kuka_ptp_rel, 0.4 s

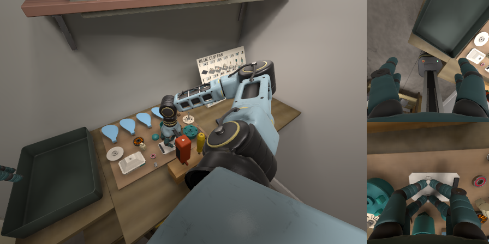R joints 46 95 -73 116 81 -65 -35, 341 -426 832, 0 0 -100, 51 86 0, 2, tips 18 -8 131, 19 10 131, -19 9 131, -19 -9 131. L joints 107 18 -92 76 -75 97 -31, 509 47 1081, 0 0 -100, 0 -100 0, 112, tips 19 66 131, 19 -66 131, -19 -66 131, -19 66 131. Torso joints 696. Base. Head -62 45. Camera 91 -74 1399, 33 -62 -71, -88 -47 0

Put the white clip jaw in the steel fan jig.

R: PTP_REL {A1 2.15, A2 5.01, A3 2.73, A4 3.21, A5 4.36, A6 -3.44, A7 -2.01}
R: GRIP(0.1)
R: SET_thumb({thumb_x -0.2, thumb_y 3.1, thumb_z -1.8})
R: SET_index({index_x 0.0, index_y -5.3, index_z -3.6})
R: SET_middle({middle_x 0.0, middle_y -5.3, middle_z -4.0})
R: SET_ring({ring_x 0.0, ring_y 4.5, ring_z -3.1})
L: PTP_REL {A1 0.03, A2 0.17, A3 0.02, A4 0.27, A5 0.01, A6 -0.02, A7 0.11}
